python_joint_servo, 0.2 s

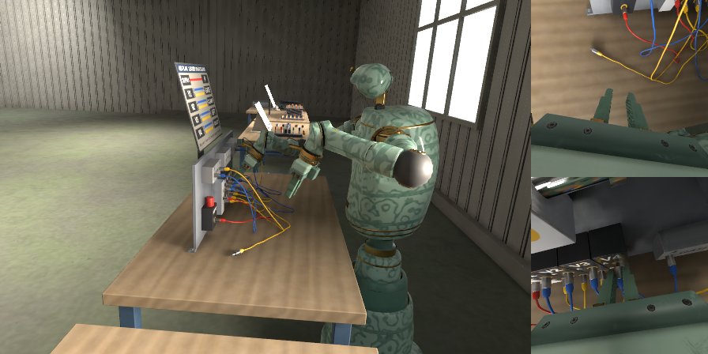R joints 69 20 -61 92 67 -107 91, 616 -88 986, 58 2 -81, 1 -100 -1, 12. L joints 94 90 -75 138 114 -91 54, 383 327 1067, 38 -15 -91, -37 -93 0, 25. Torso joints 331. Base. Camera 390 1470 1429, 6 -96 -27, -100 -8 4
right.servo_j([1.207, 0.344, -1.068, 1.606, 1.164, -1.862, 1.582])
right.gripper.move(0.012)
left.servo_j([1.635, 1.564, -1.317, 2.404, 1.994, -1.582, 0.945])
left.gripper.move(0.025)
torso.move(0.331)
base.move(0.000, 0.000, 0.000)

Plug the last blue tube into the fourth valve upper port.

right.servo_j([1.215, 0.329, -1.067, 1.556, 1.140, -1.828, 1.547])
right.gripper.move(0.000)
left.servo_j([1.634, 1.559, -1.318, 2.398, 1.993, -1.582, 0.943])
